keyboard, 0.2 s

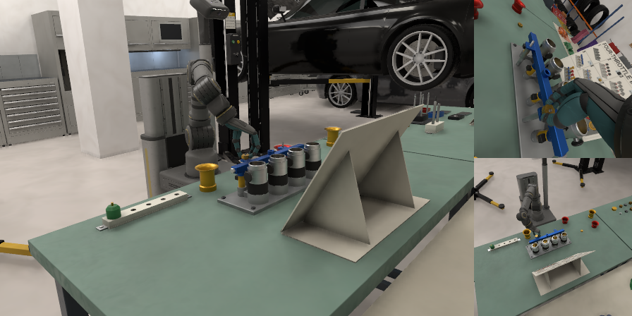R 15 295 1068, -2 100 0, 100 2 -6, 16, tips 12 23 104, 18 51 106, 3 53 105. Base. Camera 419, -1 28 96, 100 4 0

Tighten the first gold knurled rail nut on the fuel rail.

> d1 e25 x15
